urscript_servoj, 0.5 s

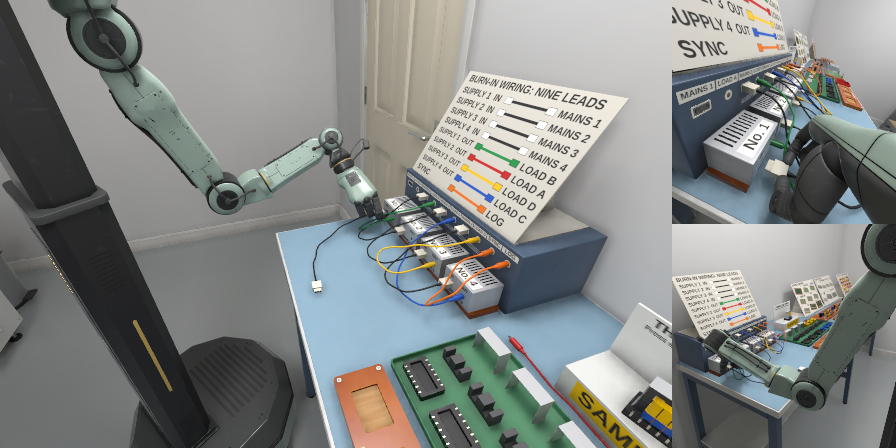R joints 25 15 96 -40 -96 96, 523 -357 36, 29 -20 -94, -56 -83 0, 7, tips 23 37 129, 24 74 131, 8 54 75, -13 52 67. Torso joints 671. Base. Camera -209 -826 547, 64 55 -53, 63 -77 -4
servoj([0.4345, 0.2703, 1.6782, -0.7011, -1.6828, 1.6724])
rq_move(239)
set_thumb([0.023, 0.037, 0.129])
set_index([0.024, 0.074, 0.131])
set_middle([0.008, 0.054, 0.075])
set_ring([-0.013, 0.052, 0.067])
set_torso([0.671])
set_base([0.000, 0.000, 0.0000])

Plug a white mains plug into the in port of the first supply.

servoj([0.4344, 0.3212, 1.6048, -0.7071, -1.6907, 1.6854])
rq_move(255)
set_thumb([0.026, 0.060, 0.116])
set_index([0.029, 0.050, 0.117])
set_ring([-0.013, 0.052, 0.068])
